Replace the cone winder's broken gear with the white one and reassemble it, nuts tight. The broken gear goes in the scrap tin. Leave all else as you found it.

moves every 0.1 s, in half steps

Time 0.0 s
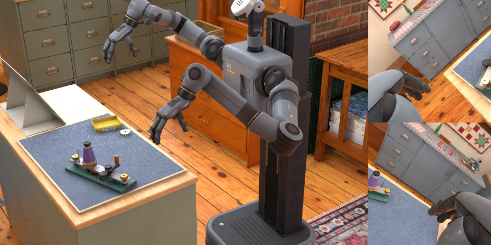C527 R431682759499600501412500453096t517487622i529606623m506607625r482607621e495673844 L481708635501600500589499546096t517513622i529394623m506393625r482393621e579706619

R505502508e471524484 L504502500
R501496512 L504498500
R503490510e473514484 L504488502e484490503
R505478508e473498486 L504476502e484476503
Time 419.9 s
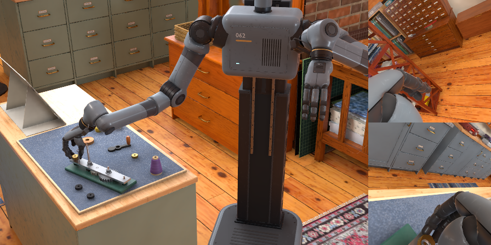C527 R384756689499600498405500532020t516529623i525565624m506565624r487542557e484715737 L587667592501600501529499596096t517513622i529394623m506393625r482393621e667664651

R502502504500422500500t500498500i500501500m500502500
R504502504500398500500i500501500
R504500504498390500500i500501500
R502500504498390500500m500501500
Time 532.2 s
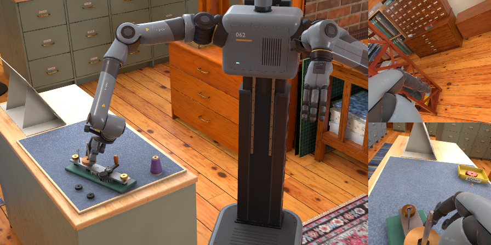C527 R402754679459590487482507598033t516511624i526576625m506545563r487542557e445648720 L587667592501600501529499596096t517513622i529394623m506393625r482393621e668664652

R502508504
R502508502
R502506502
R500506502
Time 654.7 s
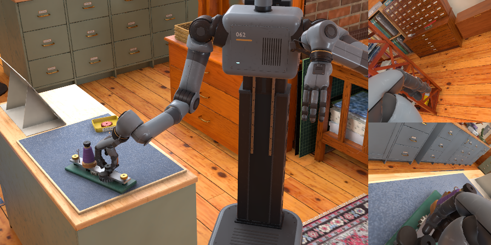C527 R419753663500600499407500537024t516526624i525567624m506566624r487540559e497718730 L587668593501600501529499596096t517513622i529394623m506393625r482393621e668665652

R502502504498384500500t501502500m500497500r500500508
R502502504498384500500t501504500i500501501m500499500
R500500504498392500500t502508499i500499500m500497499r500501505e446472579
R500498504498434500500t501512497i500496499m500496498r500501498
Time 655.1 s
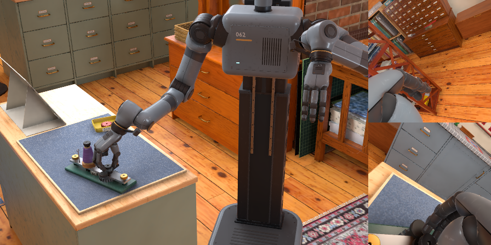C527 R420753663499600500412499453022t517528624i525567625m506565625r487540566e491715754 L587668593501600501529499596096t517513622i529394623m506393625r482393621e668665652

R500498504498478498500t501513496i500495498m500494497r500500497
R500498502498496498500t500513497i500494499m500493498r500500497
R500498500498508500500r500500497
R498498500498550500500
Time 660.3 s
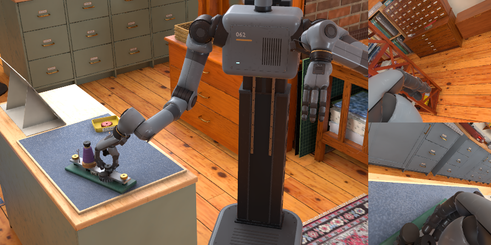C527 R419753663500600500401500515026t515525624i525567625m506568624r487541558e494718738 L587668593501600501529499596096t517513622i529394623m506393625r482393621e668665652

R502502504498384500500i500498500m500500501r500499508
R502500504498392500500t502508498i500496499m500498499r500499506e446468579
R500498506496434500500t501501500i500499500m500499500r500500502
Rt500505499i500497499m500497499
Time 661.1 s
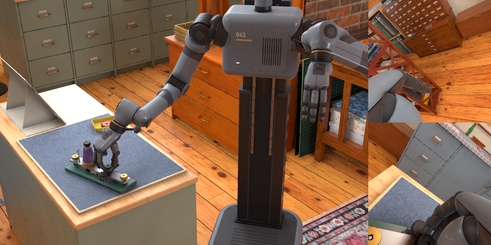C527 R420753663500600499413500451019t517529623i525565625m506564624r487540564e489715754 L587668593501600501529499596096t517513622i529394623m506393625r482393621e668665652

R500500502500612500500r500500497
R500500500502616500500e515506362
R500500500502616500500r500500497
R498500502502618502500
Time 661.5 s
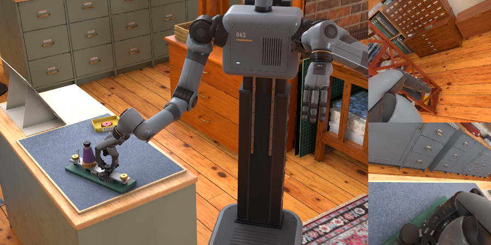C527 R419754663500600498409501542019t516529623i525564625m506564624r487540560e496718730 L587668593501600501529499596096t517513622i529394623m506393625r482393621e668665652

R500500502502616500500
R500500504502608500500r500501498
R502500504502568500500
R502498504502524500500t502510498i500496499m500497499
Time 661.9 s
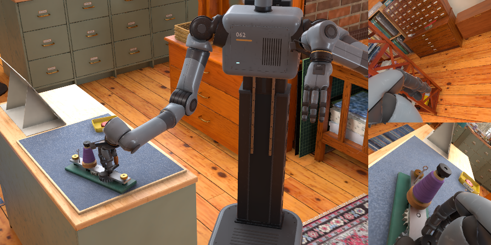C527 R419754663500600498461502592019t516529623i525564624m506564624r487541558e494711708 L587668593501600501529499596096t517513622i529394623m506393625r482393621e668665652

R502498504t500503500i500498500m500499500r500499501
R502500504500492500500t500499500i500501500m500501500
R502500504500450500500t500499500e494512531
R502500504500406500500t500498500i500502500m500502500
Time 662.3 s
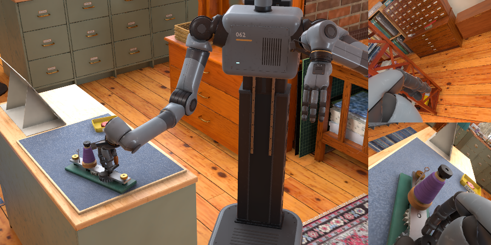C527 R419754663500600499448501585022t516527624i525565625m506566624r487540559e494713712 L587668593501600501529499596096t517513622i529394623m506393625r482393621e668665652

R502502504498388500500i500502500m500502500
R502502504498384500500
R502500504498382500500e482508604
R502500504498384500500t501502500i500497500m500498501r500500508
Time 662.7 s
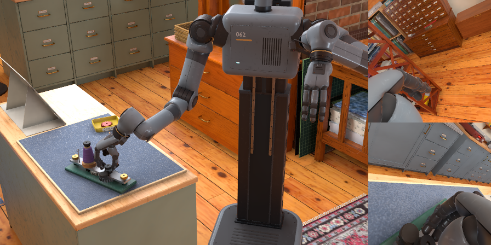C527 R419753663500600499401500515025t516525624i525567625m506567624r487540559e495718737 L587668593501600501529499596096t517513622i529394623m506393625r482393621e668665652

R502502504498384500500t501504499i500498499m500499500e455480594
R502500502498392500500t502509498i500496499m500498499r500501505
R502500504498432500500t501512497i500495498m500496498r500501498
Rt501513497i500494498r500500497
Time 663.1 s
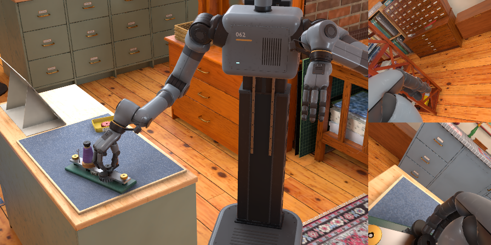C527 R420753663499600500414500448021t517528623i525565624m506566624r487540566e488714757 L587668593501600501529499596096t517513622i529394623m506393625r482393621e668665652

R500498502498496500500m500496499r500500497
R500498502498506500500i499493499r500500497
R498500502498548500500t500509498i500495499m500497499
R498500502500592498500t500507498i500496499m500499499r500500497
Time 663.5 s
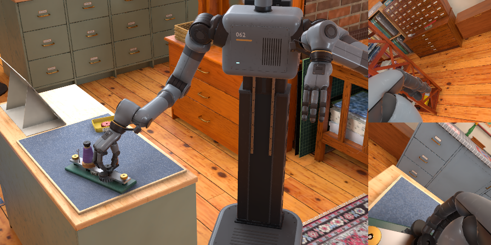C527 R420753663500600499409499458019t517529623i525565624m506564624r487541561e490715754 L587668593501600501529499596096t517513622i529394623m506393625r482393621e668665652

R500500500500614500500t500509498i500495499r500500497e526520370
R500500500502618500500t500510497m500498499
R500500500502618500500t501512497m500497499r500501498
R500500502502618500500
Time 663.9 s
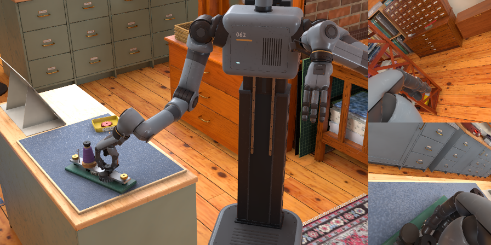C527 R419754663501600498409501542019t515529623i525564624m506565623r487541558e496718729 L587668593501600501529499596096t517513622i529394623m506393625r482393621e668665652

R500500502502618500500t502513497i500494498m500496499r500501499
R500500502502608500500t503513497r500501499
R502500504504568500500
R502498504502524500500t503510498i500496499m500497499
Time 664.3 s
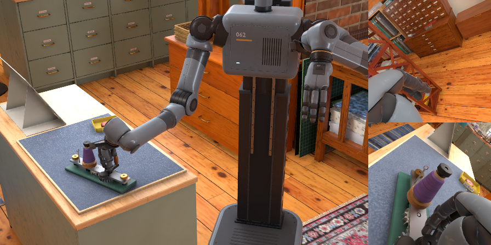C527 R419754663500600498461502592019t515529623i525564624m506565623r487542557e494711707 L587668593501600501529499596096t517513622i529394623m506393625r482393621e668665652

R502498504t500503500i500498500m500499500
R502500504500492500500t499499500i500501500m500501500r500499501e485492493
R502500504500450500500t499499500i500501500m500502500
R502500504500408500500t500498500i500502500m500502500
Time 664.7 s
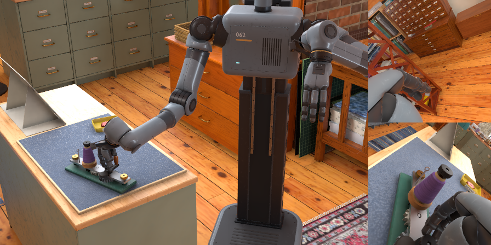C527 R419754663500600499448501585022t515527624i525565624m506566624r487541557e494713712 L587668593501600501529499596096t517513622i529394623m506393625r482393621e668665652

R504502504498388500500m500502500
R502502506498384500500t500499499m500501500e494520605
R502502504498382500500m500499500
R502502504498382500500m500499500
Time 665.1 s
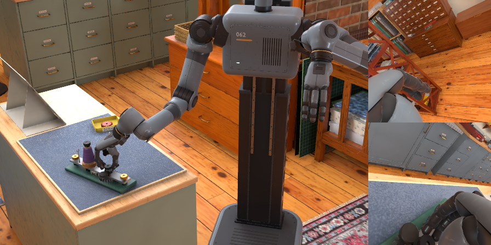C527 R419754663500600499404500527025t515525623i525567625m506567624r487541558e495718737 L587668593501600501529499596096t517513622i529394623m506393625r482393621e668665652

R502502504498384500500e459482594
R502500502496392500500i500501500r500500501
R502498502496432500500m500501500r500500502
Rt501500500i500501500r500499503
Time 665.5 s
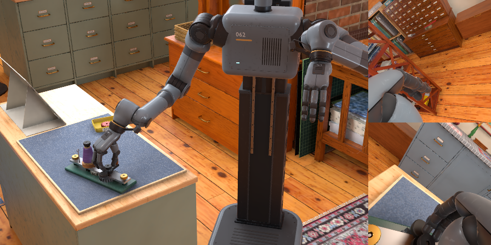C527 R419753663500600500416499446025t515525623i525567625m506567624r487541558e488714757 L587668593501600501529499596096t517513622i529394623m506393625r482393621e668665652

R502500502498496500500t501500501i500501500m500502501r500499505
Rt502500501i500501500r500499506
R502500502t502502501i500497500m500499501r500500506
Rt501502500i500499500m500499500
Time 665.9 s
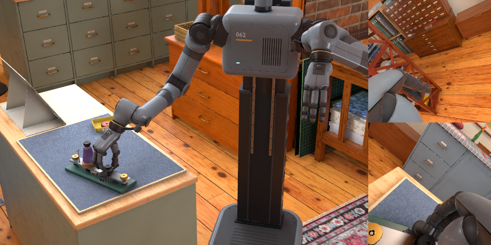C527 R420753663499600499417499444026t516525624i525568625m506568625r487540565e488714757 L587668593501600501529499596096t517513622i529394623m506393625r482393621e668665652

Rt501506499i500497500m500497499r500500501
Rt500501500i500499500m500499500r500500501
Rt500506499i500497500m500498500r500500499
Rt501510498i500496499m500496499r500500497
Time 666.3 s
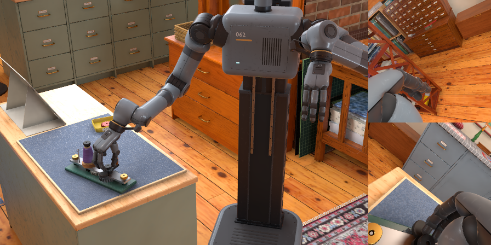C527 R420753663499600499417499444022t517527624i525566625m506566624r487540567e488714757 L587668593501600501529499596096t517513622i529394623m506393625r482393621e668665652

R502502502500508500500t501512497i500495498m500495498
R500502502500548500500r500500497
R500500500500592498500t501512497i500494499m500496499r500500497e528526395
R500500498500612500500t501510497
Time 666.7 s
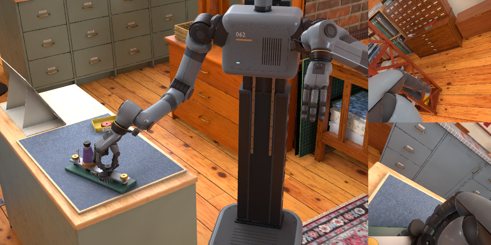C527 R419753663501600498403500477019t516529623i525565624m506564624r487540563e493717748 L587668593501600501529499596096t517513622i529394623m506393625r482393621e668665652

R500500498502616502500t502512497r500500497
R500500500502616500500t503514497m500496499r500500497
R500502502502616500500e487470357
R500500502502616500500r500501498
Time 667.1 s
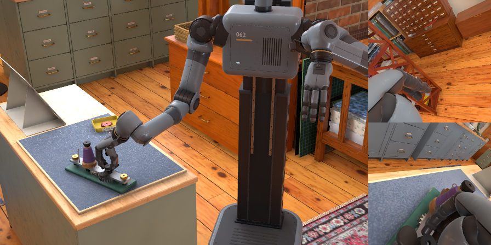C527 R419754663500600498420501560019t516529624i525564625m506564624r487540559e497717723 L587668593501600501529499596096t517513622i529394623m506393625r482393621e668665652

R500500502502610500500t503512497m500497499r500501498
R502500502502568500500t503509498i500496499m500498499
R502500502502524500500t502506498i500498499m500499499
Rt501502500i500499500m500499500r500500501
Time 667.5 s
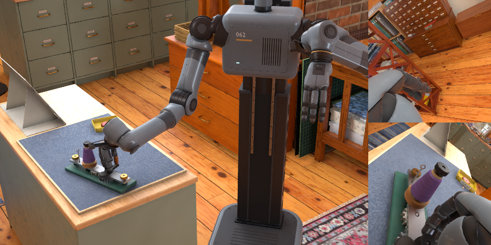C527 R419754663500600499462501592019t516529624i525565625m506565624r487541557e494710707 L587668593501600501529499596096t517513622i529394623m506393625r482393621e668665652

R500500504500492500500t500499500i500499500m500499500
R500502504500450500500t500499500i500501500m500501500
R500502502500408500500t500498500i500502500m500502500
R502502504498388500500t500498500i500503500m500503500e502532596
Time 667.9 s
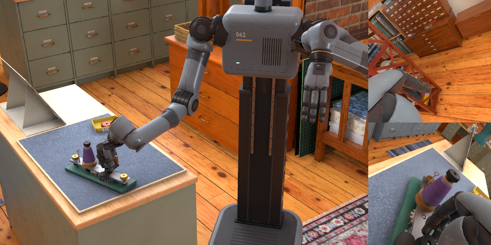C527 R419754663500600499431501573023t516527624i525566625m506566624r487541558e496715717 L587668593501600501529499596096t517513622i529394623m506393625r482393621e668665652

R502500504498384500500t500497500i500503500m500503500
R504502504498384500500
R502502504498384500500t501504500i500496500m500497500r500499508e472496601
R502502504498384500500t501506499i500497499m500498499
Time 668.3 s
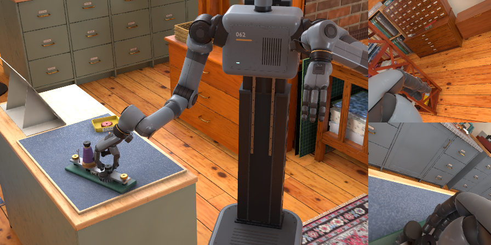C527 R419754663500600500400500493027t516525624i525568625m506568625r487541560e495718743 L587668593501600501529499596096t517513622i529394623m506393625r482393621e668665652

R502500504498392500500t501510498i500495499m500496499r500500505
R502498504498434500500t500501500i500499500m500501500r500500503
R500498504498478498500t500504499i500497500m500498500r500500501
Rt500509498i499494499m500495499r500500498
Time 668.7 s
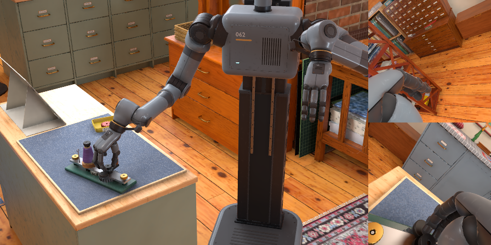C527 R420753663500600500417499444022t517528624i525566625m506566624r487540566e489714756 L587668593501600501529499596096t517513622i529394623m506393625r482393621e668665652

R500500502498508500500t500511497i499493498
R500502502498548500500t500508498i500495499m500497499r500500497
R500502502500592498500t501509498i500495499m500497499r500500497e528524399
R500500502500614500500t501510498r500500497
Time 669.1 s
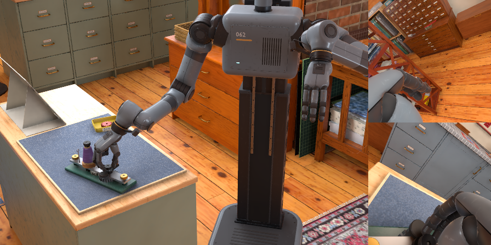C527 R420754663501600498403500477019t516529623i525565625m506565624r487540563e494717748 L587668593501600501529499596096t517513622i529394623m506393625r482393621e668665652

R500502500502616502500t501511497i500494498
R500502502502616500500t502513497i500494498m500496499r500500497
R500500502502618500500e485470357
R500500502502618500500m500495498r500501497
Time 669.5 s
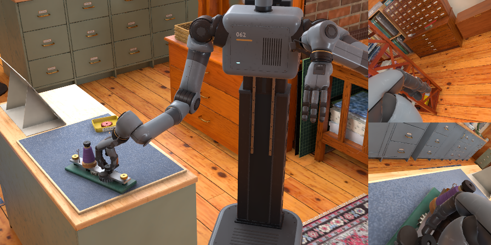C527 R419754663500600498421501561019t516529623i525564624m506565624r487541559e497717722 L587668593501600501529499596096t517513622i529394623m506393625r482393621e668665652

R500500504502608500500
R502500504502568500500
R502500504502524500500t502510498i500496499m500497499
R502500504t500503500i500498500m500499500
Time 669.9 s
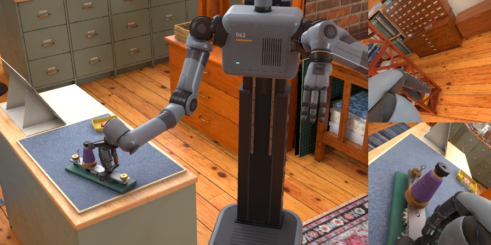C527 R419754663500600498462501592019t516529624i525564624m506564624r487541557e494711707 L587668593501600501529499596096t517513622i529394623m506393625r482393621e668665652

R502500504500492500500t500499500i500501500m500501500r500500501
R502500504500452500500t500499500i500501500
R502502504500408500500t500498500i500502500m500502500
R502502504500388500500t500498500i500502500m500503500e504532596
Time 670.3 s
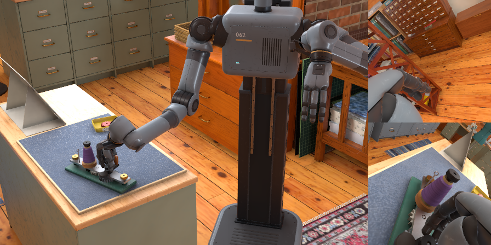C527 R419754663500600499432501573023t516526624i525566625m506566624r487541558e497715716 L587668593501600501529499596096t517513622i529394623m506393625r482393621e668665652

R502500504498382500500i500502500
R502500504498382500500m500501500
R502502504498384500500t501503499i500497500m500498500r500499508e472496601
R502502504498384500500t501505499i500499500m500499500
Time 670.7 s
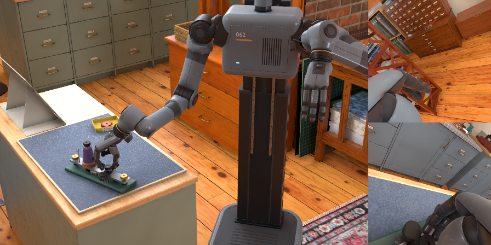C527 R419754663500600500400500493025t516526624i525567625m506568624r487541560e495718743 L587668593501600501529499596096t517513622i529394623m506393625r482393621e668665652

R502500504498390500500t501509498i500497499m500498499r500499505
R502498504496432500500t501512498i500495499m500497499r500501498
Rt501512497i500494498m500496498r500500497
R500500500498496498500t500511497i499493498m500496499r500500497
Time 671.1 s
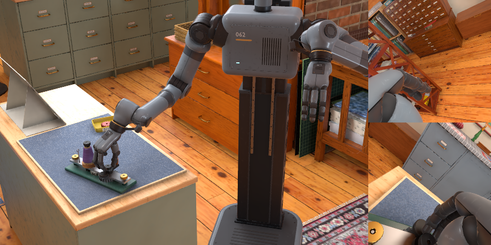C527 R420754663499600499417499444019t518530623i525566625m506566624r487541563e490715756 L587668593501600501529499596096t517513622i529394623m506393625r482393621e668665652

R500500500500506500500t500511497i499492498m500495499r500500497
R498500500500544500500m500496499
R498500502498584500500r500500497e527522408
R500500502500602500500t501511497i500495499m500498499r500501497
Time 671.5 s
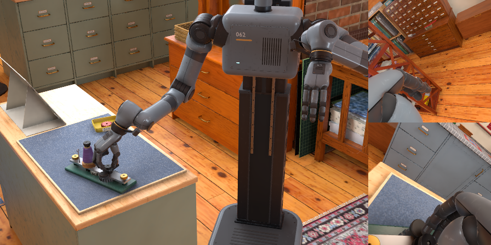C527 R420754663500600499404500473019t516529623i525565624m506565624r487541560e494717749 L587668593501600501529499596096t517513622i529394623m506393625r482393621e668665652

R500500500502606500500t501513497i500494499m500497499
R500500500502606500500r500501498e498492374
R500500502502606500500r500501498e473476384
R498500504502604502500t503512497
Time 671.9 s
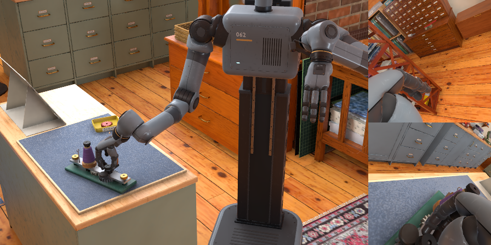C527 R419754663501600498414501551019t515530623i525565625m506566624r487542557e496717726 L587668593501600501529499596096t517513622i529394623m506393625r482393621e668665652

R498500504502598502500
R502500504502562500500t504511497i500496499m500497499
Rt504507498i500499499m500498499
Rt502502500i500499500m500499500
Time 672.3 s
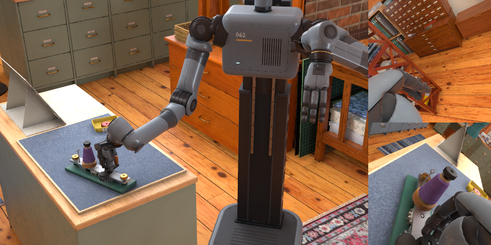C527 R419754663500600499447501585019t514529623i525564625m506566624r486543556e494713713 L587669592501600501529499596096t517513622i529394623m506393625r482393621e668665652

R502500506500494500500t500499500i500501500
R502500504500456500500t500499500m500501500
R502502502498416500500t500499500i500501500m500502500e496520571
R502502504498398500500t500498500i500502500m500503500
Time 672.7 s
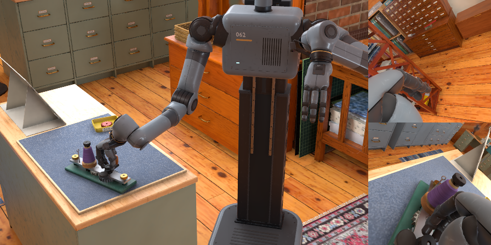C527 R419754663500600499422501563023t514527624i525566625m506567624r486543556e495716723 L587668593501600501529499596096t517513622i529394623m506393625r482393621e668665652

R502502506500394500500t500498500i500503500m500503500
R502502504500394500500t500498500m500501500
R502500504498394500500t501498500m500499500r500499503e469490589
R502500502498394500500t502499500m500499500r500499505
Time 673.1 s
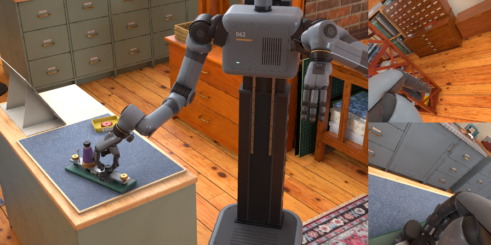C527 R419754663500600500400500498027t514525624i525569625m506569624r486543556e493717746 L587668593501600501529499596096t517513622i529394623m506393625r482393621e668665652

R502500504498402500500t502500500r500499505
R502500504496440498500r500499506
R500498504496478498500t501501500m500501501r500499505
Rr500499505
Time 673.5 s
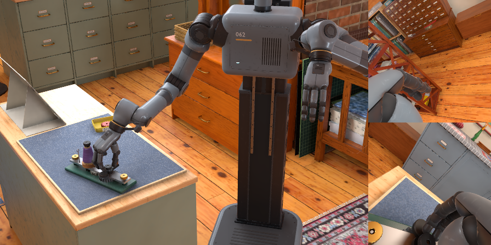C527 R419753663500600499417499444028t516524624i525569625m506568624r487541564e487713758 L587668593501600501529499596096t517513622i529394623m506393625r482393621e668665652

R502500500
Rt501500500
hold
R500502504
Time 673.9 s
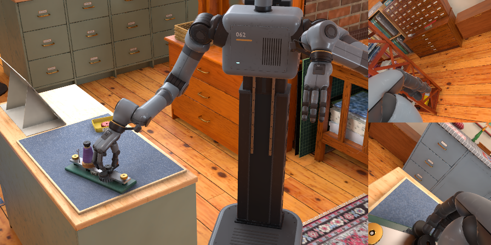C527 R420753663500600499417499444028t517525624i525569625m506569625r487540567e487713758 L587668593501600501529499596096t517513622i529394623m506393625r482393621e668665652

R500504504
hold
hold
hold
hold
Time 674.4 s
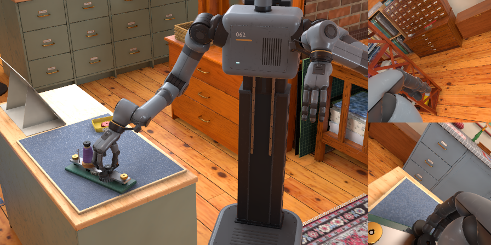C527 R419754663500600499417499444028t517525624i525569625m506569625r487540567e487713758 L587668593501600501529499596096t517513622i529394623m506393625r482393621e668665652

R502500502500502500500t500501500i500499500m500499500
Rt500504500i500497500m500496500
R504500502500502500500t500506500i499494500m500494500
Rm500494500
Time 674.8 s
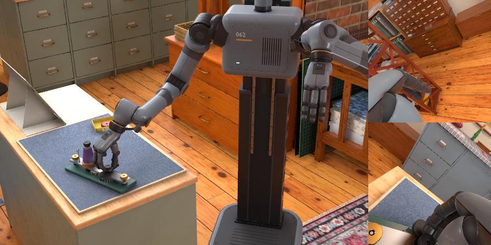C527 R420754663500600499416499445022t517528624i525566625m506565625r487540567e487713758 L587668593501600501529499596096t517513622i529394623m506393625r482393621e668665652

R502500502t500500499i500499500m500494500
Rt502517495i499491497m500492496r500500499
Rt504534486i499482494m500485492r500500497
R502500502t506545477i498476490m500479488
Rt506539482i498479492m500483491r500500497
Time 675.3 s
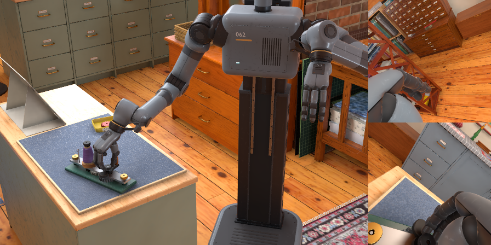C527 R420754663500600499416499445017t515530623i525565625m506562624r487540564e488713758 L587668593501600501529499596096t517513622i529394623m506393625r482393621e668665652

Rt506532487i499482494m500486494r500500497
Rt506533485i498481493m500485493r500500497
Rt507538482i498479492m500483492r500500497
R502498502500502500500t507536483i498480492m500484492r500500497
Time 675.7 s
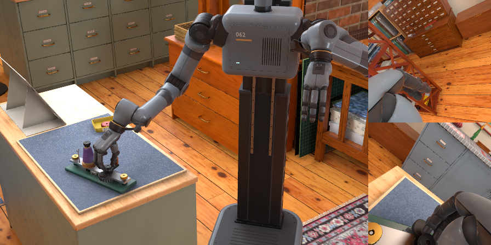C527 R420754663500600499416499446017t516530623i525565625m506562624r487540560e488713758 L587668593501600501529499596096t517513622i529394623m506393625r482393621e668665652

R502498500500516500500t507540480i498477491m500482491
R502500500500530500500t507539481m500483491r500501497
R502498500500538502500t507534485i498481493m500486493
R502500500500538502500t509538482i498479492m500483492e502510448
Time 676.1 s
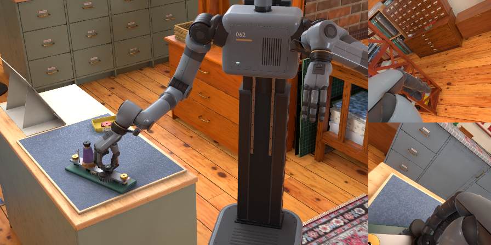C527 R420754663499600499406499466017t512530623i525564625m506563624r487541557e491715753 L587668593501600501529499596096t517513622i529394623m506393625r482393621e668665652

R502500502500528500500t512542479i498478491m500481491r500501499
R500498502500518500500t513544476i498477490m500479489r500502499
R500500502500514500500t513543477
R500500504500514500500
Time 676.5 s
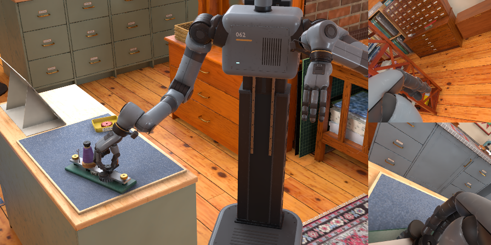C527 R420754663499600498402499479016t512530623i525563624m506563624r486543556e492717750 L587668593501600501529499596096t517513622i529394623m506393625r482393621e668665652

R502498504500496500500i498478491
hold
hold
hold
hold
